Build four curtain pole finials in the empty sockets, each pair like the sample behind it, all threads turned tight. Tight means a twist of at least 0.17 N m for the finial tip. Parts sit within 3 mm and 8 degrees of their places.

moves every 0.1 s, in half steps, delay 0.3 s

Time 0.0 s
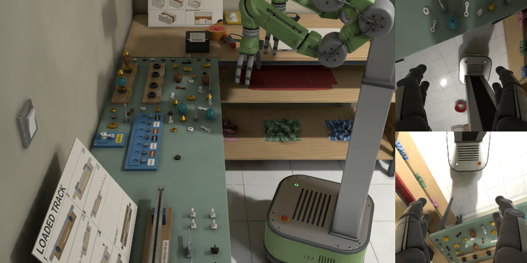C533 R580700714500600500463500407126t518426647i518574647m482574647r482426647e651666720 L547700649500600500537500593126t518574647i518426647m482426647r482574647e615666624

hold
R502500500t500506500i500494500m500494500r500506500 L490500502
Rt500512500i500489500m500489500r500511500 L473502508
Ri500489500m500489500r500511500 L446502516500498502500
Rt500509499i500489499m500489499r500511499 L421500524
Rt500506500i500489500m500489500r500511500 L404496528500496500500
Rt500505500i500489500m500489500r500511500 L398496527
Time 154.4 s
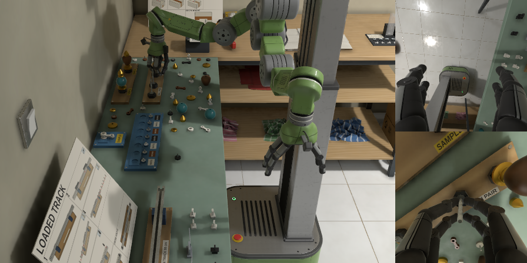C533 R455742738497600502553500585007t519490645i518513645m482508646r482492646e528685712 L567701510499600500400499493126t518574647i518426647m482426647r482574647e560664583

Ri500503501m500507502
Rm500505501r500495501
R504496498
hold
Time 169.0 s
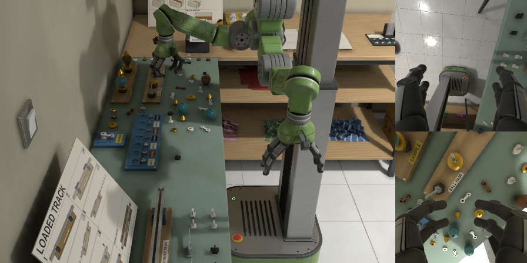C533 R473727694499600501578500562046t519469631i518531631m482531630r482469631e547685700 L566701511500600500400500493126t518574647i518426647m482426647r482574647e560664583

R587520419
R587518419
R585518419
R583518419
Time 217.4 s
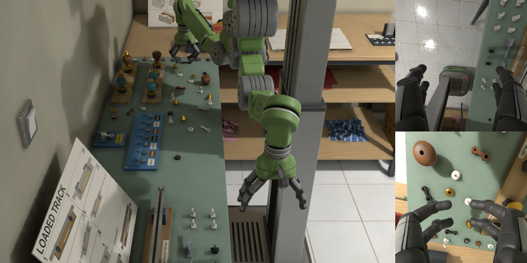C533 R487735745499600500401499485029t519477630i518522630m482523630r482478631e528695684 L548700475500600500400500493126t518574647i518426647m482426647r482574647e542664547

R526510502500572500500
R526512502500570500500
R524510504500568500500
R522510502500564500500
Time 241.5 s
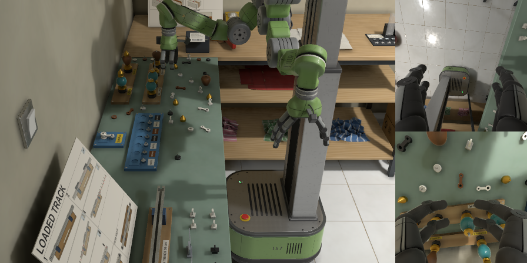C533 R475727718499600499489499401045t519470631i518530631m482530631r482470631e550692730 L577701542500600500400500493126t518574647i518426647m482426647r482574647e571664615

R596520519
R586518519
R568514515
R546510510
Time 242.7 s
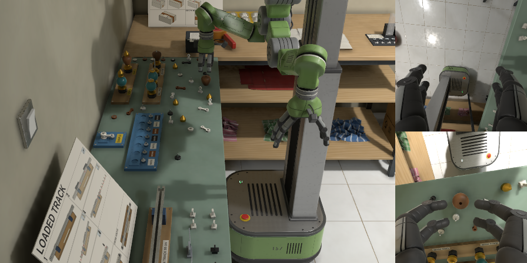C533 R509734724500600499489499401045t519470631i518530631m482530631r482470631e582696735 L577701542500600500400500493126t518574647i518426647m482426647r482574647e571664615

R500544502
R500530500
R500516500
hold
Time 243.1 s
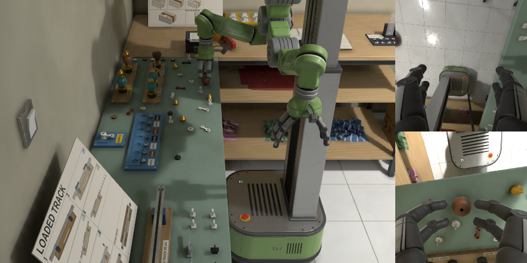C533 R509744725500600499489499401045t519470631i518530631m482530631r482470631e583697735 L577701542500600500400500493126t518574647i518426647m482426647r482574647e571664615

hold
Rt500505500i500497500m500497500r500503500
Rt500510500i500491500m500492500r500508500
Rt500513500i500488500m500488500r500512500
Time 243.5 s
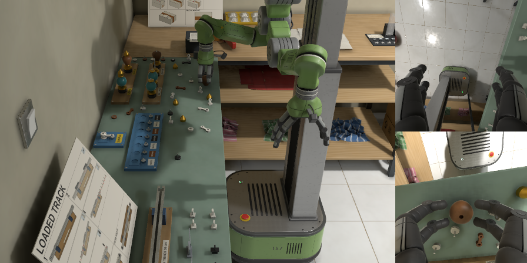C533 R509747725500600499489499401045t519470631i518530631m482530631r482470631e584697735 L577701542500600500400500493126t518574647i518426647m482426647r482574647e571664615

Ri500488500m500488500r500512500
Rt500506500i500495500m500495500r500505500
Rt499494499i500499499m500499499r500500499
Rt499496498i500496497m500495497r500504497
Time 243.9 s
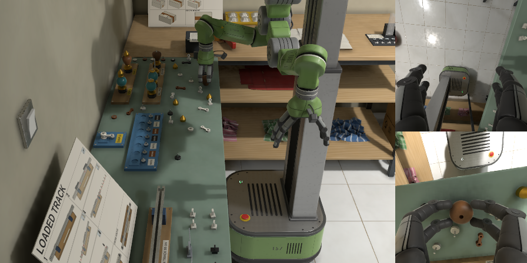C533 R509747725500600499489499401024t519481631i518521631m482521631r482480631e584697735 L577701542500600500400500493126t518574647i518426647m482426647r482574647e571664615

Rt500499497i500493496m500492496r500507496
hold
Rt500501499i500495498m500495498r500507497
hold
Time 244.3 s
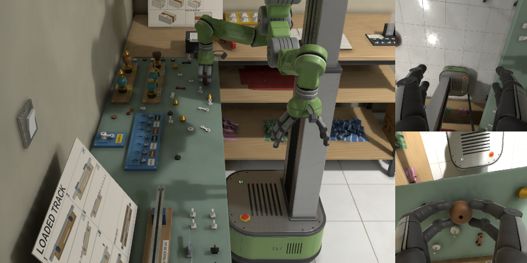C533 R509747725500600499489499401026t518477630i518519630m482519630r482479631e584697735 L577701542500600500400500493126t518574647i518426647m482426647r482574647e571664615

hold
R496484502
R488466500
R464452496
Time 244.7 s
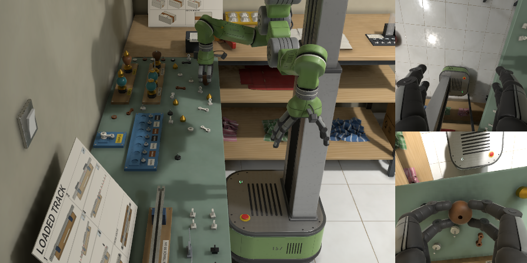C533 R509747725500600499489499401026t518477629i518519630m482519630r482479631e584697735 L577701542500600500400500493126t518574647i518426647m482426647r482574647e571664615

R438450493
R414452495
R402456499
R400458507
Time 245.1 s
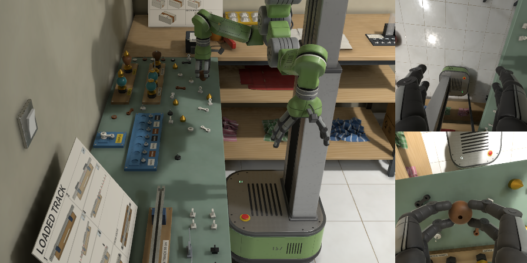C533 R502738724500600499489499401026t518477629i518519630m482519630r482479631e575697734 L577701542500600500400500493126t518574647i518426647m482426647r482574647e571664615

R402458513
R404456521i500494498m500495498r500508497
R406456529t500502499i500493497m500494497r500509496
R408456537m500493497
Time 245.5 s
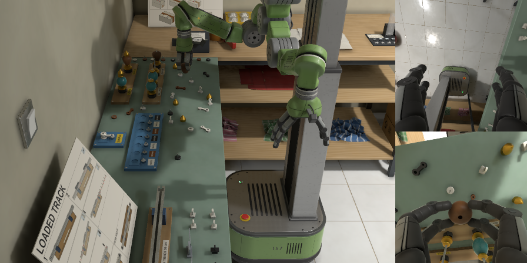C533 R481730725501600499488499401026t518477629i518519630m482519630r482479631e553694732 L577701542500600500400500493126t518574647i518426647m482426647r482574647e571664615

R412458543
R418464547
R428472549
R444482543
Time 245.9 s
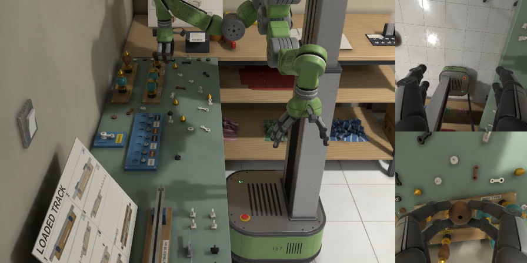C533 R461721732501600499489499401026t518477629i518519630m482519630r482479631e533685733 L577701542500600500400500493126t518574647i518426647m482426647r482574647e571664615

R464488532
R484494518
hold
hold
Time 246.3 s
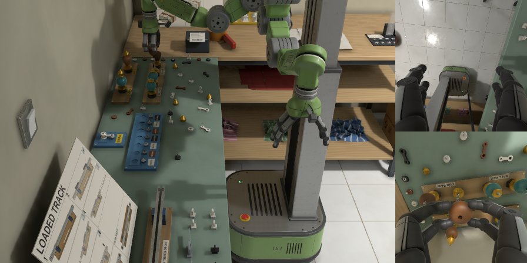C533 R448717740501600499489499401026t518477629i518519630m482519630r482479631e521680736 L576701542500600500400500493126t518574647i518426647m482426647r482574647e571664615

hold
hold
hold
R512508500
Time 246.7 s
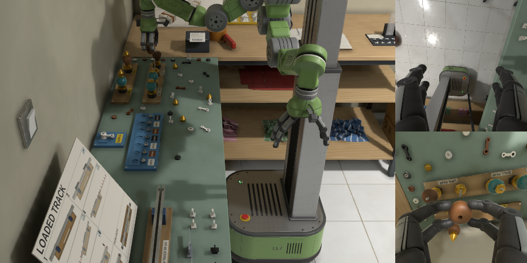C533 R448717741500600499489499401026t518477629i518519630m482519630r482479631e520680736 L577701542500600500400500493126t518574647i518426647m482426647r482574647e571664615

R522518500
R522524500
R510520502
R504518502
R502516502
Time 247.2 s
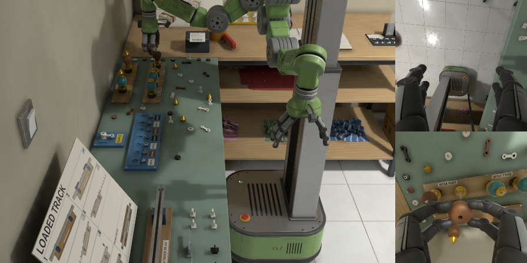C533 R450719741500600499489499401026t518477629i518519630m482519630r482479631e523682736 L577701542500600500400500493126t518574647i518426647m482426647r482574647e571664615

R502518500
R502522500
R502536500
R502546502
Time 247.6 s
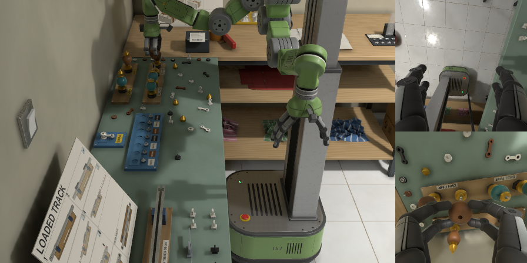C533 R451723741500600499489499401026t518477629i518519630m482518630r482479631e524684736 L577701542500600500400500493126t518574647i518426647m482426647r482574647e571664615

R502544502
R502532502t500502500i500494498m500496498r500507497
R502516500t500501500i500498499m500498499r500502499
Rt500499500i500501500m500501500r500499500
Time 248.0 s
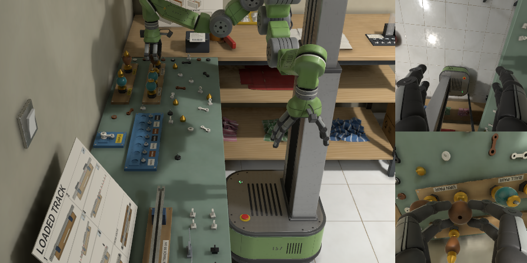C533 R451732741500600499489499401026t518477629i518519630m482518630r482479630e526686736 L577701542500600500400500493126t518574647i518426647m482426647r482574647e571664615

Rt500498500r500498500
R502498502t500497500i500502500m500502500r500498500
Rt500497500i500503500m500503500r500497500
Rt500496500i500504500m500504500r500496500
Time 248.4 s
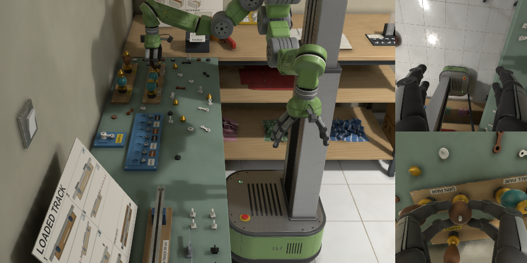C533 R451735741500600499488499401027t518477630i518519630m482519630r482479631e526687736 L577701542500600500400500493126t518574647i518426647m482426647r482574647e571664615

Rt500498500r500497500
Rt500500501i500504500m500504500
hold
Rt500502501m500503500
